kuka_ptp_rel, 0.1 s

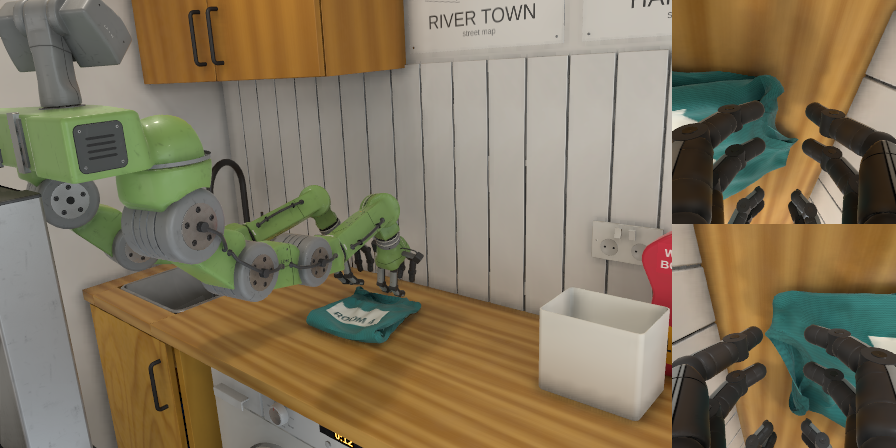R joints -10 48 18 35 159 87 -21, 784 -61 990, 44 14 -89, -89 -4 -44, 34, tips 18 -25 147, 18 25 147, -18 25 146, -18 -25 146. L joints -9 43 21 40 31 -91 -140, 774 71 991, 44 -14 -89, 90 11 43, 34, tips 18 25 147, 18 -25 147, -18 -25 147, -18 25 147. Torso joints 760. Base. Camera -370 -987 1567, 68 68 -27, 69 -72 -8

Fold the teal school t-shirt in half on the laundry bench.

R: PTP_REL {A1 -0.01, A2 -0.23, A3 0.39, A4 0.24, A5 -0.21, A6 0.51, A7 -0.17}
R: GRIP(34.3)
L: PTP_REL {A1 0.08, A2 -0.15, A3 0.36, A4 0.16, A5 0.23, A6 -0.49, A7 0.15}
L: GRIP(34.1)
